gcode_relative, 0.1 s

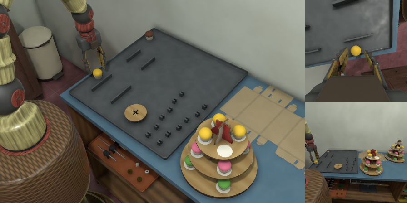R 480 184 871, 0 0 -100, -99 14 0, 58. Base. Camera -144 -846 1899, 45 50 -74, 68 -73 -7

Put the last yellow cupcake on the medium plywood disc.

G91 G1 X0.4 Y0.1 Z-9.0
